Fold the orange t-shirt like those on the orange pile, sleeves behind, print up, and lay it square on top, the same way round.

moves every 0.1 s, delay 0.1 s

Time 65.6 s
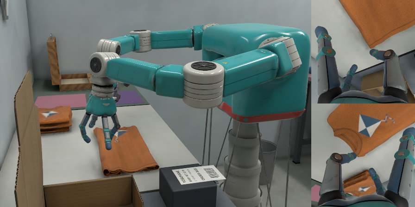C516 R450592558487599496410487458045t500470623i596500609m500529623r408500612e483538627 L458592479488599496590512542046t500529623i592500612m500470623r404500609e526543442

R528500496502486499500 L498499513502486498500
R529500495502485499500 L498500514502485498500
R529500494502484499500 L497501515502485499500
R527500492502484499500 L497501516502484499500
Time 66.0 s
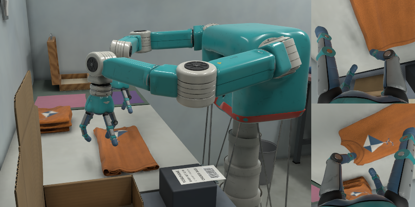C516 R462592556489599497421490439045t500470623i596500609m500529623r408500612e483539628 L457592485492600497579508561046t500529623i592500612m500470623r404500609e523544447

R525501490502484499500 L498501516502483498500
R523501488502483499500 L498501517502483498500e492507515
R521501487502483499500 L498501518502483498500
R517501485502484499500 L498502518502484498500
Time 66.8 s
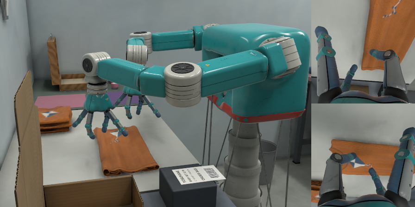C516 R478595543494600498459496409045t500470623i596500609m500529623r408500612e484540617 L455595500499600500541501591046t500529623i592500612m500470623r404500609e516547460

R510505483500489499500 L499504519500489499500
R509506484500489500500 L500505518501489499500
R509506484501489500500 L500506517501490499500
R509506484501490499500 L501507516500490500500
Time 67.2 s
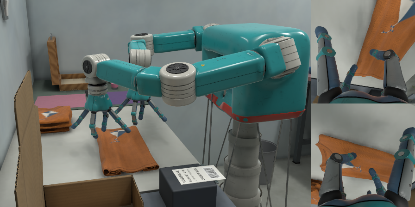C516 R482598536495600499475497403045t500470623i596500609m500529623r408500612e485541610 L454598508501600500525500597046t500529623i592500612m500470623r404500609e514549466

R507505486500491499500 L501506516500491500500
R506505487500492499500 L501505514500492499500
R506505488500493500500 L501505513500492499500
R505504489500493500500 L501504512500493500500
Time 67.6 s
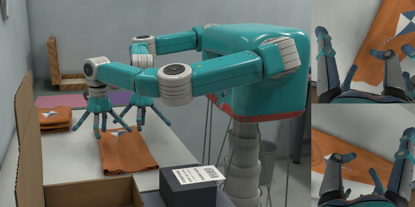C516 R485601530497600499488499401045t500470623i596500609m500529623r408500612e487543603 L454601515502600500511500599046t500529623i592500612m500470623r404500609e512550472

R504503491500494500500 L501503510500494500500
R503501495 L501501506
R502500498500499500500
hold
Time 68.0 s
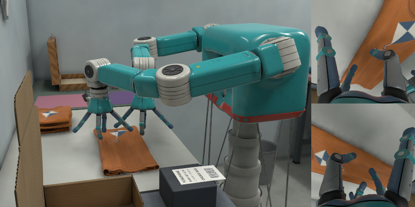C516 R486603526498600499495499400045t500470623i596500609m500529623r408500612e489544599 L455603518502600500504500600046t500529623i592500612m500470623r404500609e512551475

hold
R500498501
hold
R501500501 L501501500
R500504500 L501505500
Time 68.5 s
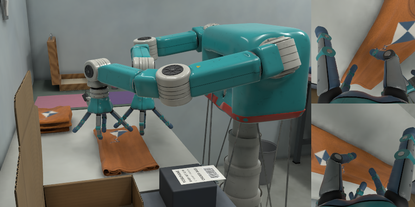C516 R486603526498600499495499400045t500470623i596500609m500529623r408500612e489544599 L455603518502600500505500600046t500529623i592500612m500470623r404500609e512551475

R499509500 L501508500
R499511500 L501510500
R500512500 L501512500
R500512500 L501512500
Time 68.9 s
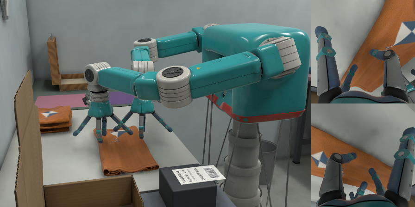C516 R485606527498600499495499400045t500470623i596500609m500529623r408500612e489546599 L455606518502600500504500600046t500529623i592500612m500470623r404500609e512553475

R499511500 L501511501
R499509500 L501509501
R500507501 L501507500
R501504501 L500504500
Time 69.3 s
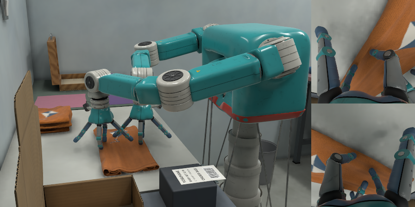C516 R485612527498600499495499400045t500470623i596500609m500529623r408500612e490549598 L455612518502600500505500600046t500529623i592500612m500470623r404500609e513556476

R501502500 L500502500
R501502500 L501501500
R501502500 L501502500
R501502500 L501502500
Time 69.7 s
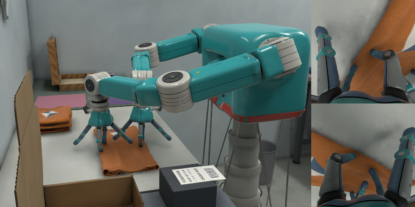C516 R485614527498600499495499400045t500470623i596500609m500529623r408500612e490550598 L455614518502600500505500600046t500529623i592500612m500470623r404500609e513556476

R500502500 L501502500
R500502500 L501502500
R501501500 L501502500
hold
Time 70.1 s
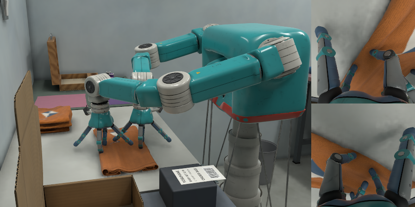C516 R485615527498600499495499400045t500471623i596500609m500529623r408500612e491551598 L455615518502600500505500600045t500529623i592500612m500471623r404500609e513557477

Rt500500501
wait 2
Rt500505500m500496500 Lt500495500i504500496m500505500
hold
Rt500505500m500496500 Lt500495500m500505500
Rt500505500m500495500 Lt500495500m500505500
